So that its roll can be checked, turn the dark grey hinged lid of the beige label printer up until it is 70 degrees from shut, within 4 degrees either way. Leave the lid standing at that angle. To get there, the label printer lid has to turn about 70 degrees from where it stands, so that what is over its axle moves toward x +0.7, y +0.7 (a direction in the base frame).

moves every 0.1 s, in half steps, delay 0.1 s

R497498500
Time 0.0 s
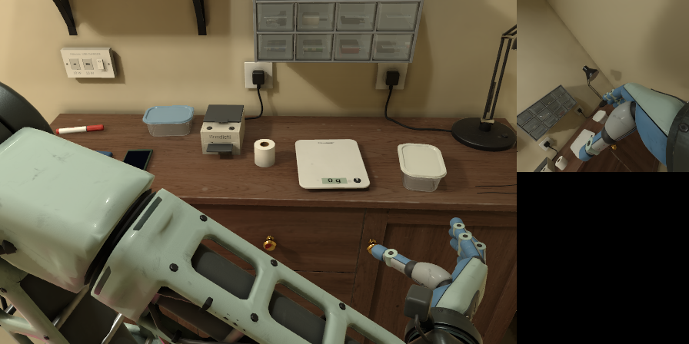C534 R548584346471512595595491530081t513490603i518589604m503590605r489590602l476588586e446540321

Rm500499500
Ri498500500m500484499r500491501l500498501
Ri496500500m500463488r500464495l502480506
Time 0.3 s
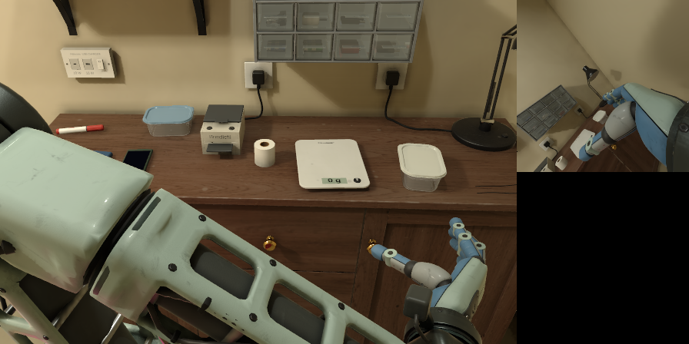C534 R548584346471512595595491530081t513490603i517589604m503585605r489588603l476587586e446540321

Ri496500500m501453468r502447473l505455497
Ri497500500m502465463r502457456l506449473
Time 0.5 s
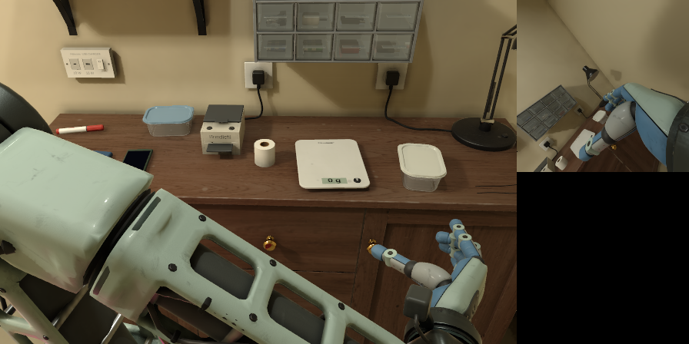C534 R548584346471512595595491530068t513490603i514589604m504552592r489552595l478565591e446540321

Rm501485474l503469461
Rl502490471
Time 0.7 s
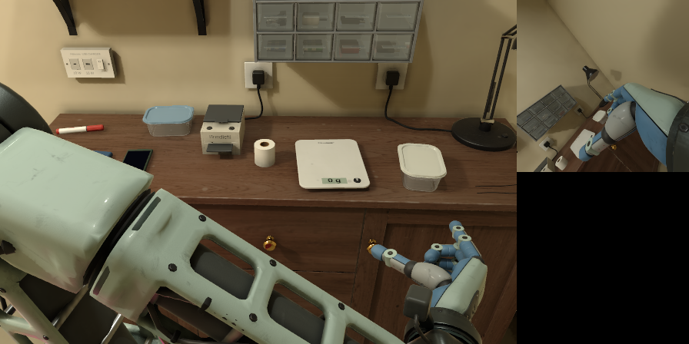C534 R548584346471512595595491530061t513490603i513589604m505537569r491533563l482532564e446540321

Rm500499495l500500487
Rm500500496r500501496l501500495
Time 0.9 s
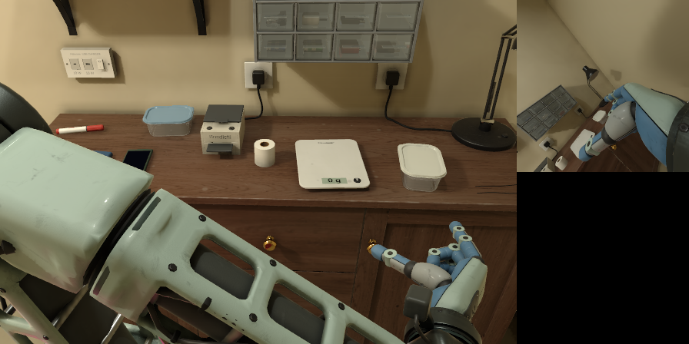C534 R548584346471512595595491530061t513489603i513589604m505537566r491533559l482532553e446540321

Re505498509
Re510498520
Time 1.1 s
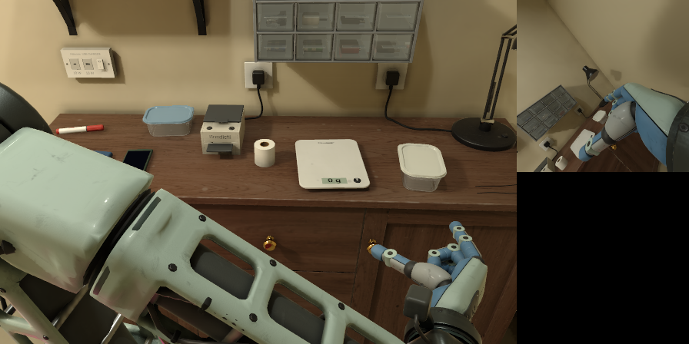C534 R548584346471512595595491530061t513489603i513589604m505537563r491534557l482533551e446540322

Re511498528
Rr500500499e513498529
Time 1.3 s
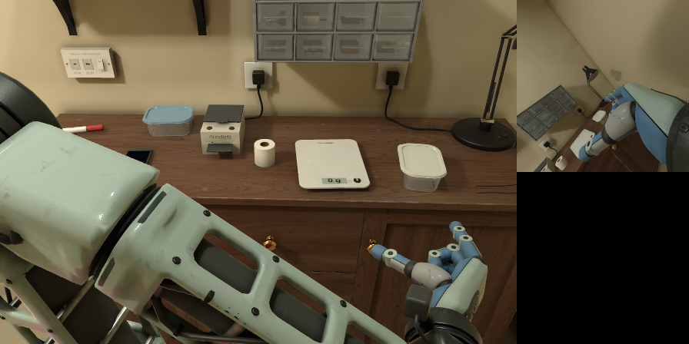C534 R548584346471512595595491530061t513489603i513589604m505537563r491534556l482533550e447540325

Re514498528
Re514498528
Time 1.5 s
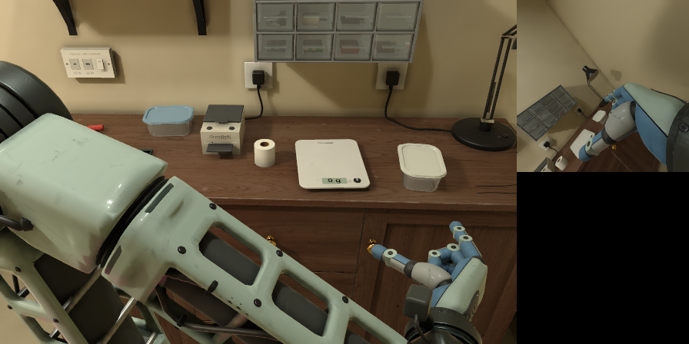C534 R548584346471512595595491530061t513489603i513589604m505537563r491534556l482533550e449540328

Re514498528
R499498499e516498526
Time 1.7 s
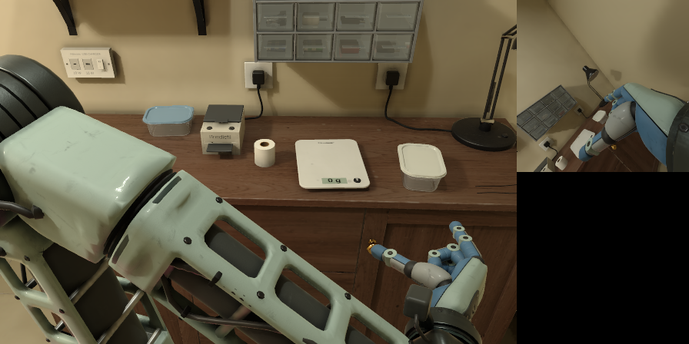C534 R548584346471512595595491530061t513489603i513589604m505537563r491534556l482533550e450540331

Re516500526
Re514500525
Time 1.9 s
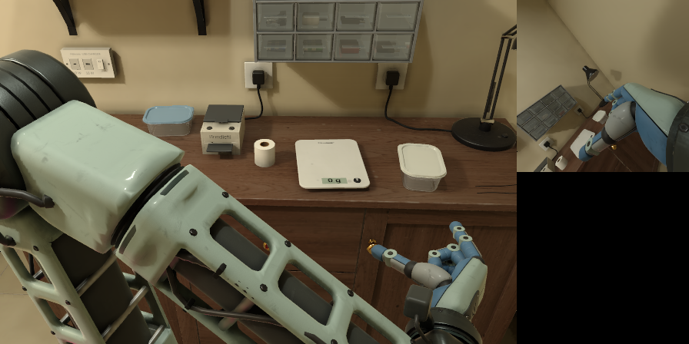C534 R548584346471512595595491530061t513489603i513589604m505537563r491534556l482533550e452540334

Re514500525
Re516500526
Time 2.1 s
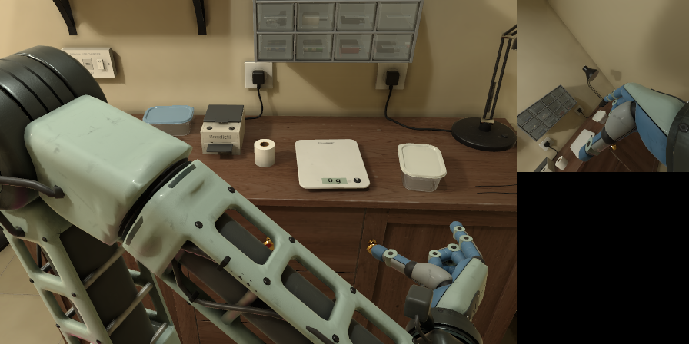C534 R548584346471512595595491530061t513489603i513589604m505537563r491534556l482533550e453540337

Re516500526
R497500503t500503501i500497501e513502526
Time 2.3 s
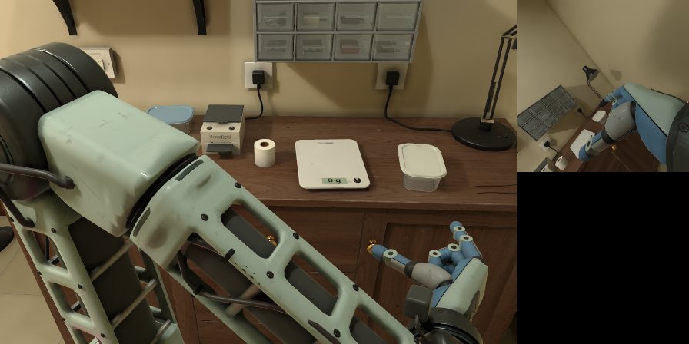C534 R548584346471512595595491530061t513489603i513589604m505537563r491534556l482533550e455540340

R489502518497502500500t500511501i500489501e494506532
R481504539494502500500t500511501e467514538
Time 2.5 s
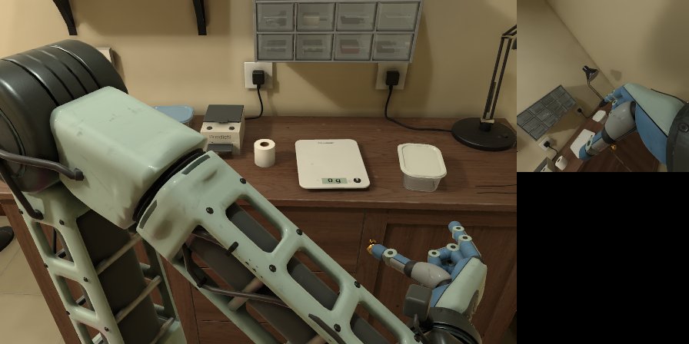C534 R547585349472513595595492529050t513496605i513581605m505537563r491534556l482533550e454540343

R468504563492504500500t500513500i500487500e438524553
R456506583487506501500t500509500i500495500e416538571
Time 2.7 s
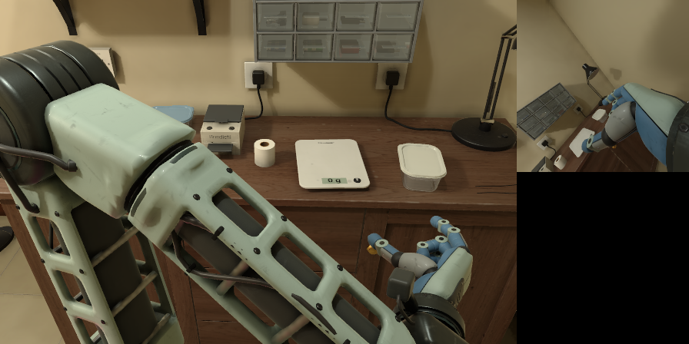C534 R543586357474517595596493528040t513503605i513574605m505537563r491534556l482533550e448543349

R451510592486506499500t500505500i500495500e404552578
R451510592486506499500t500504500i500495500e403560574
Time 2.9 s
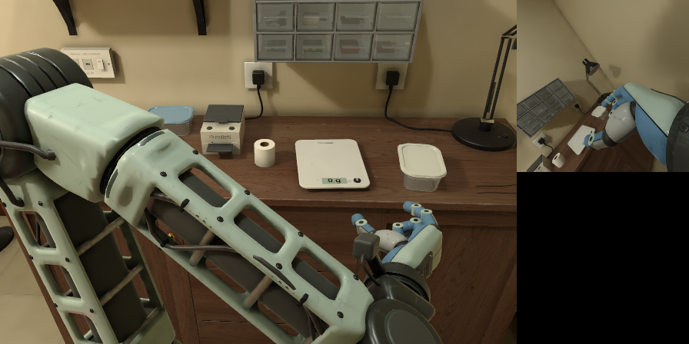C534 R539587364475521595596494526036t513506605i513573605m505537563r491534556l482533550e438548357

R451508592486506499500t500510500i500488500m501500498r500500498l500500498e400570571
R450508591486506499500t500502500i500497500m501500500r500501500l500500499e401578570
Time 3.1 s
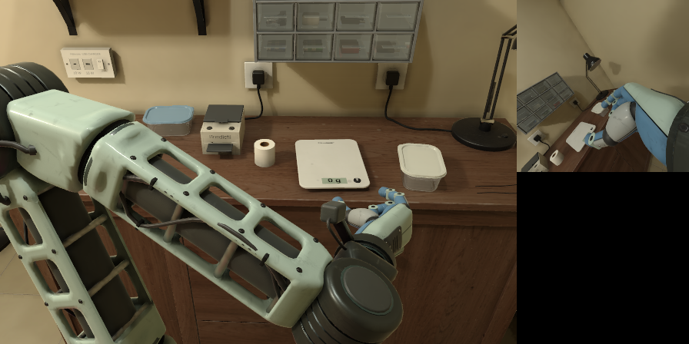C534 R533588375478526594597495525030t513509605i513568605m505537562r491534555l482533550e427556365

R450510591486506499500t500498500i500503500r500500501l500500501e405586564
R451510592486508499500m500500501r500500501l500500501e408592556
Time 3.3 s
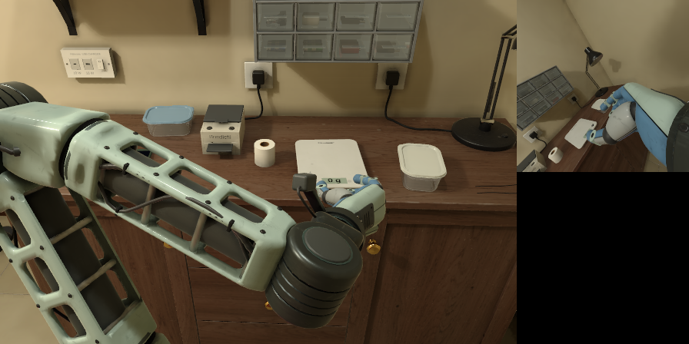C534 R526590388480533592597496522031t513509605i513569605m506537562r492534556l482533550e416565372

R453510591484508501500e412598549
R450510591486506499500e420600542
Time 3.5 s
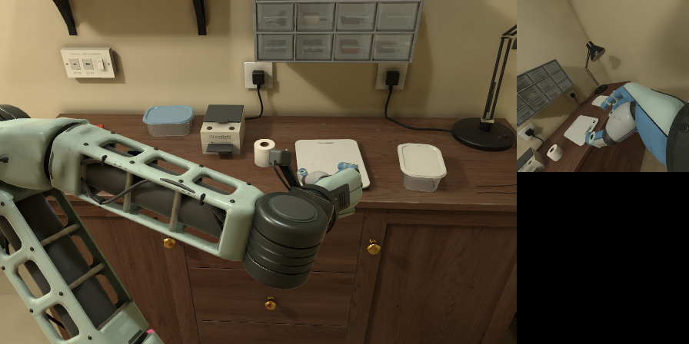C534 R521591398483538591598497520033t513508605i513570605m506537563r492534556l482533550e406576377

R450510591486506499500e427600536
R451510592486506499500e435600529
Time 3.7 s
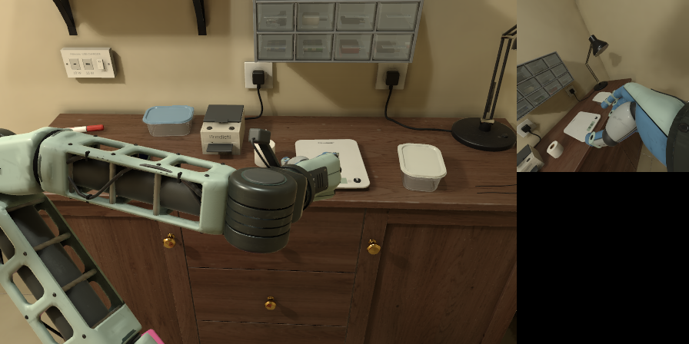C534 R515593408485543589598498518034t513508605i513571605m505537563r492534556l482533550e398587381

R451510592486506499500e443596524
R451510589486506499500e451592517
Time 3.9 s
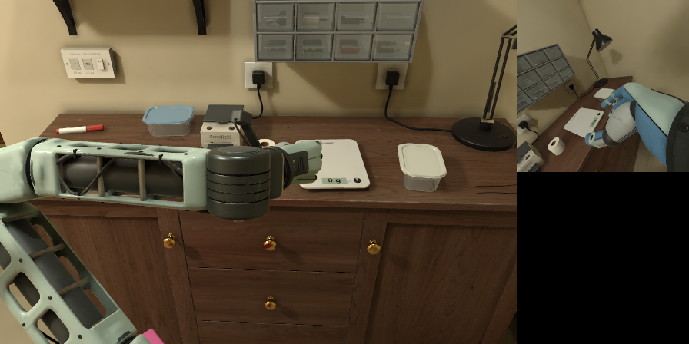C534 R511594416486547587599499516034t513508605i513571605m505537563r492534556l482533550e392598384

R453512588487506501500e455574500
R451512589487506501500e458560489
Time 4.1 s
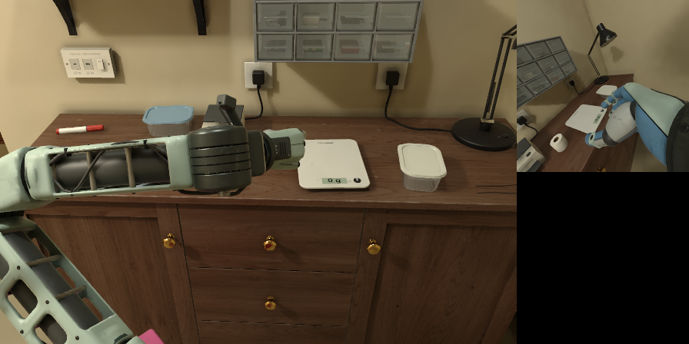C534 R506596426488551585599500514034t513508605i513571605m505537563r492534556l482533550e387606384

R451512589486506499500e464550484
R451514592486506499500e473552497
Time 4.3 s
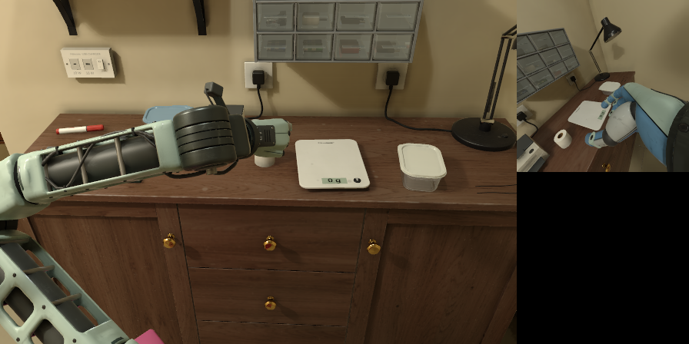C534 R500597436491556582599500511034t513508605i513571605m505537563r492534556l482533550e383612383

R453516591486506499500e484556512
R456516591486506499500e488544508
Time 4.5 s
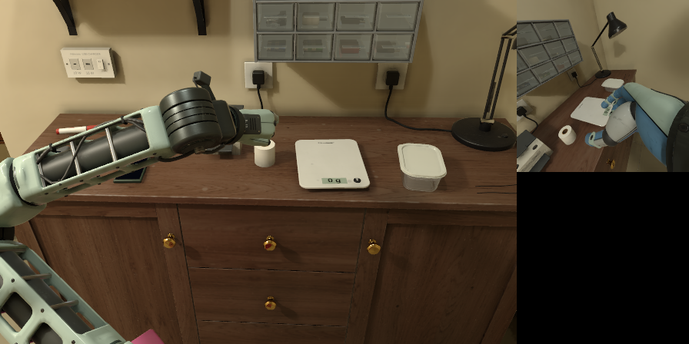C534 R495600446493561579600501509034t513508605i513571605m505537563r492534556l482533550e381618384

R456516591486506499500e491528502
R454518590487506501500e494520503
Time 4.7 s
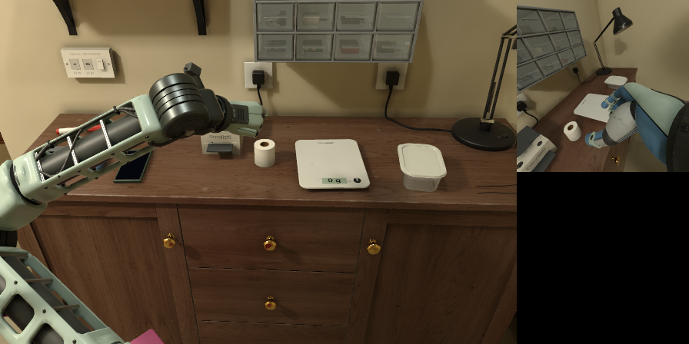C534 R488602459495566575600501506034t513508605i513571605m505537563r492534556l482533550e380621385

R457522590489506499500e499510501
R458524588487506498500e501498501
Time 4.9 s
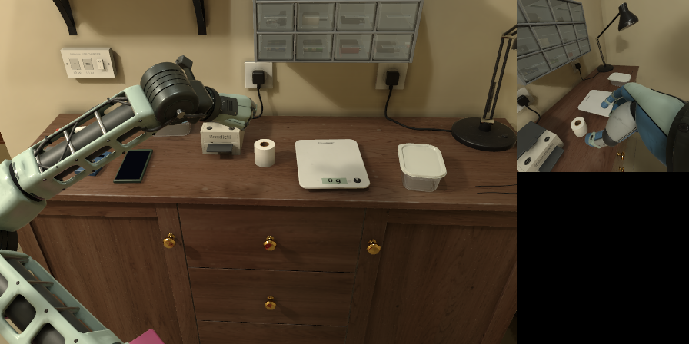C534 R485605466497569573600501504034t513508605i513571605m505537563r492534556l482533550e380622385

R457526590486506499500e506480497
R460530590486506499500e511464498
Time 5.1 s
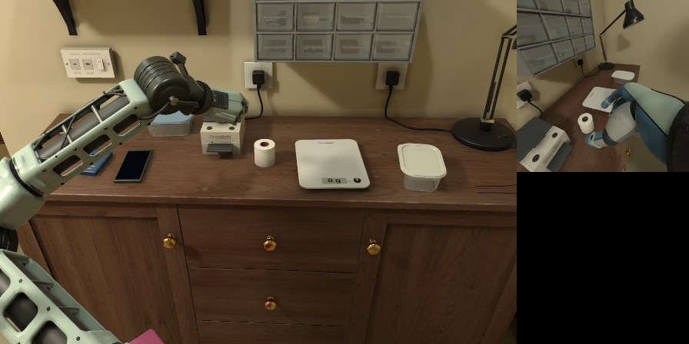C534 R480608476499573569600501501034t513508605i513571605m505537563r492534556l482533550e381620385

R464534589487506501500e518460502
R467540589487506501500e523462511
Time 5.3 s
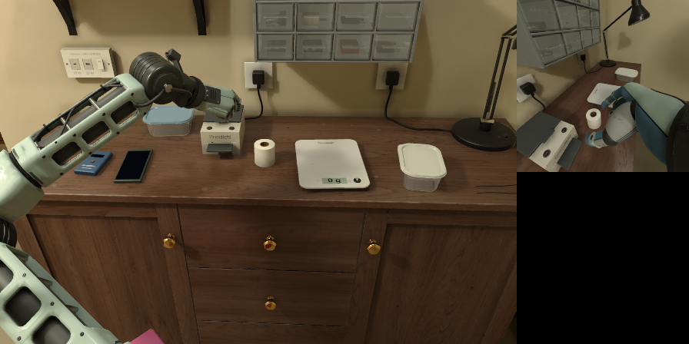C534 R475613489501577563600501498034t513508605i513571605m505537563r492534556l482533550e383616385

R475540574489504499500e526468517
R484536557492502500500e523486522
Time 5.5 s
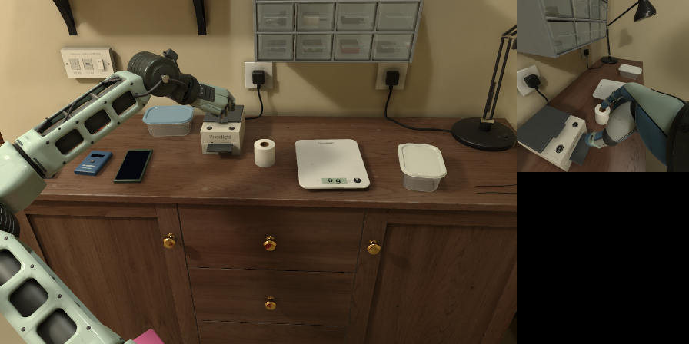C534 R473617495502579561600500497034t513508605i513571605m505537563r492534556l482533550e385613387

R491530541493502501500e517504525
R497526527494502500500e515502519
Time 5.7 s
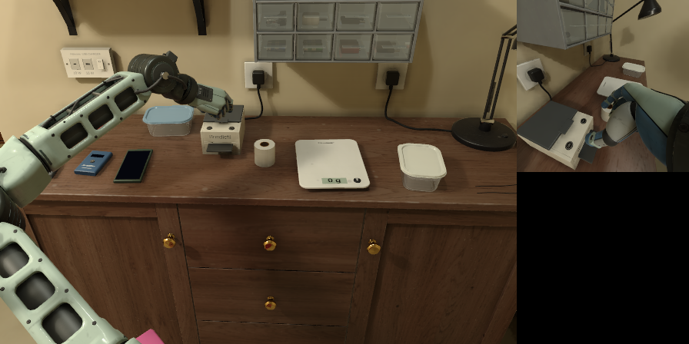C534 R472622501503582558600500495034t513508605i513571605m505537563r492534556l482533550e387613390

R501514513e508494506
hold
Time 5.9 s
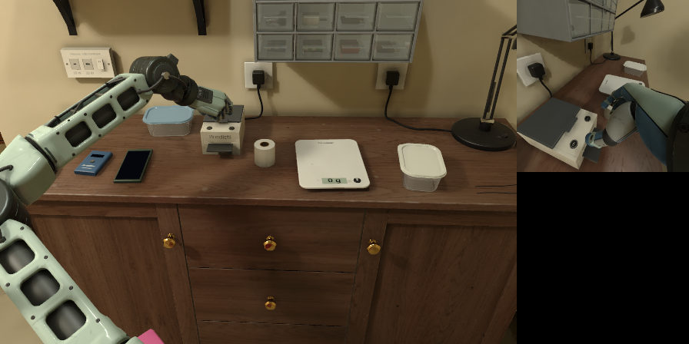C534 R472623502503582557600500495034t513508605i513571605m505537563r492534556l482533550e388612391

R500498497
hold
hold
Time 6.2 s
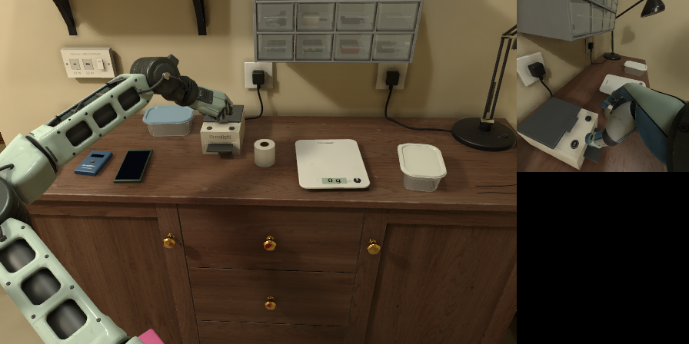C534 R472623502503582557600500495034t513508605i513571605m505537563r492534556l482533550e388612391

hold
R502494496
hold
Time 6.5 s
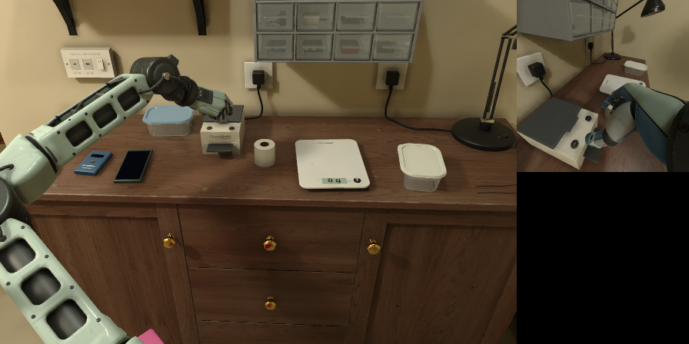C534 R472623502503582557600500495034t513508605i513571605m505537563r492534556l482533550e388612391

hold
R499496496
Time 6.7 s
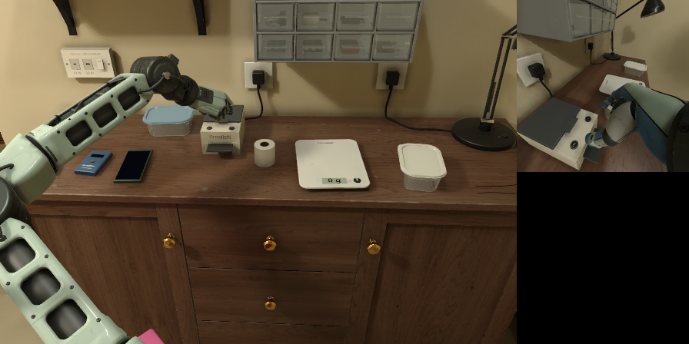C534 R472623502503582557600500495034t513508605i513571605m505537563r492534556l482533550e388612391

hold
hold
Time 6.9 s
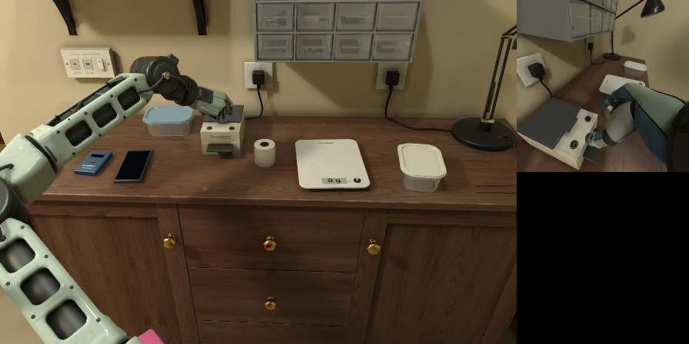C534 R472623502503582557600500495034t513508605i513571605m505537563r492534556l482533550e388612390

R501508513
R503518527
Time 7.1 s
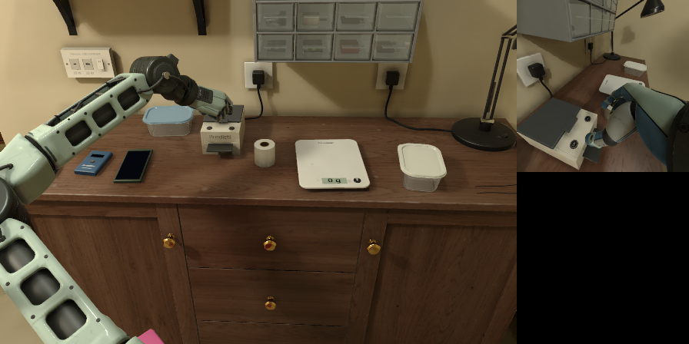C534 R472624504503582557600500495034t513508605i513571605m505537563r492534556l482533550e389613391

R504528537503502500500e515500519
R501532540e516498518
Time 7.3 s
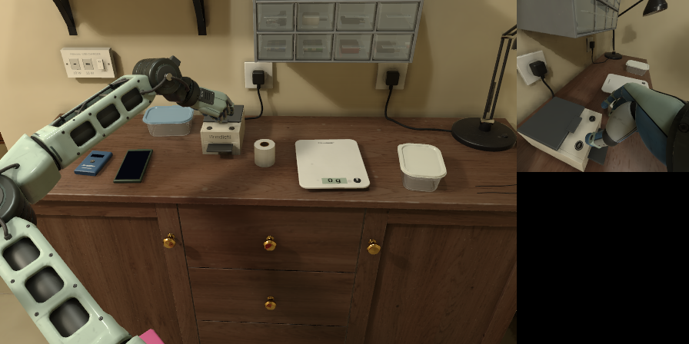C534 R472627507503582558600500495034t513508605i513571605m505537563r492534556l482533550e390613394

R501534537503500500500
R500534530503500500500
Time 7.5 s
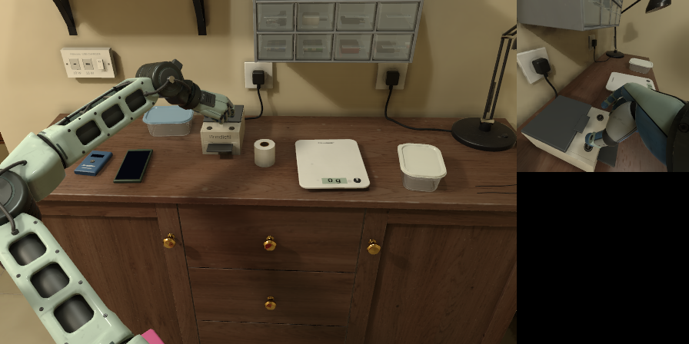C534 R472631512503581558600500495034t513508605i513571605m505537563r492534556l482533550e392614396

R500530521503500500500e507504510
R502526514e507488502
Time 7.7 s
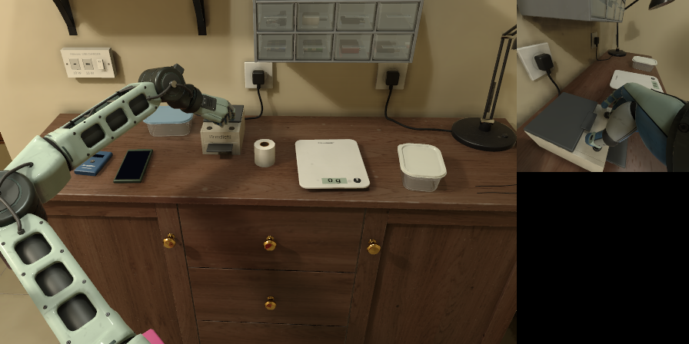C534 R472635514503581559600500494034t513508605i513571605m505537563r492534556l482533550e393615398

R501518507503500500500
R500512503
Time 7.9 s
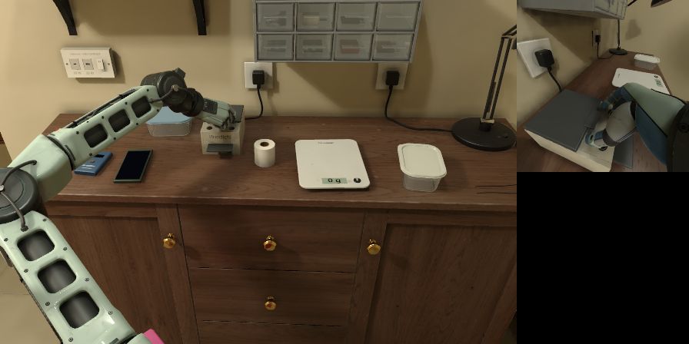C534 R472637516503580560600500494034t513508605i513571605m505537563r492534556l482533550e393615398

R499506501
hold
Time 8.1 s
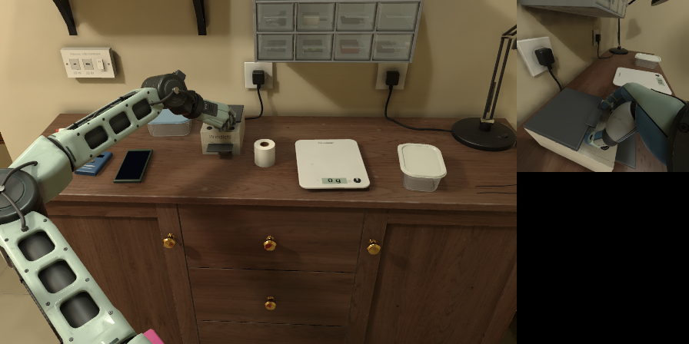C534 R472638516503580560600500494034t514508605i513571605m505537563r492534556l482533550e393615398

hold
Rt498500500
Rt498505500i499496500
R500500497t499512500i500488500
R500498497
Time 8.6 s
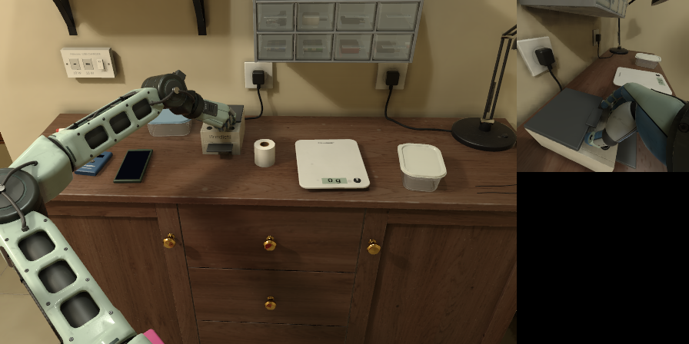C534 R472638516503580560600500494025t514513605i513565606m505537563r492534556l482533550e393615398

Rt499511500i500488500
Rt499500500i500499500
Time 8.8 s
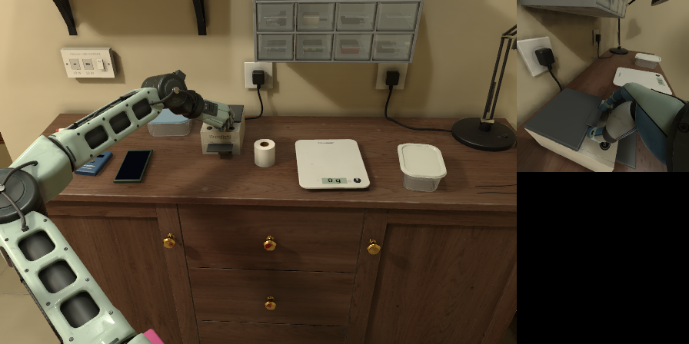C534 R472638516503580560600500494021t514516605i513562606m505537562r492534556l482533550e393615398

Rt499503499i500494499m500500499r500500499l500500499
R499500499t499508498i501490498m500500497r500500497l501500498
Rt499510497i501488497
Rt500513497i501486497m500500497l501500498
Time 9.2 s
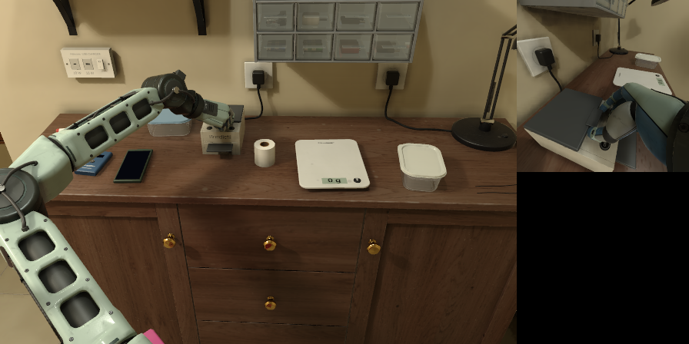C534 R472638516503580560600500494020t514517605i513561606m506537561r492534554l482533549e393615398

R499494499m500500497r500500498l501500498
R499486499r500500498
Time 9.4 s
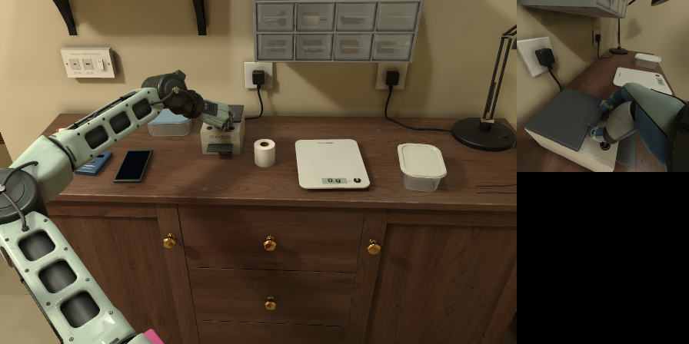C534 R472637516503580560600500494019t513517604i512561605m506537558r492534553l483533547e393615398

R500476500503500500500t501510499i502488498m500500497r500500498l500500498
R501468501t501506500i502492499r500500498l500500498
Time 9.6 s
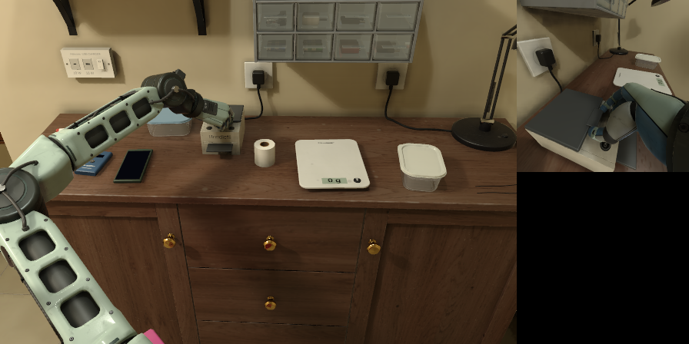C534 R472636516503580560600500494019t513517604i512561605m506537557r492533552l483533546e394614398

R501464504503500500500t501505499i501493499m500500498
R501460510r500501499l500501499
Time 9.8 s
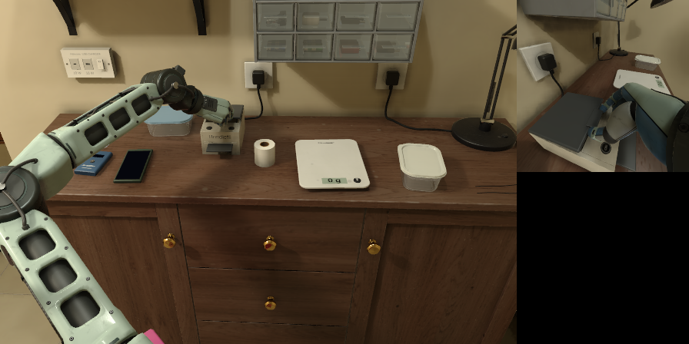C534 R472633517503579561600500494020t513516605i513561606m506537556r492533551l482533545e395613398

R501458513503498500500i500494499l500501500
R501458516506498500500i501494499m500500501
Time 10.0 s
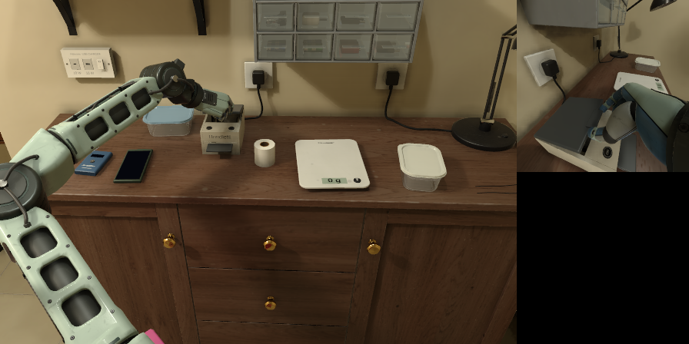C534 R472628519503579562600500495020t513516604i512561605m506537555r492534550l482534545e396611399

R502460520
R502464523504500499500
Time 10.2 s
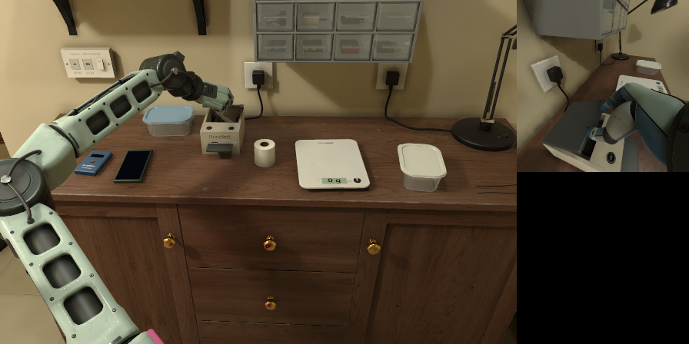C534 R472624521503578563600500495020t513516604i512561605m506537556r492534550l482534545e398610401

R501466526
R501470528503500500500
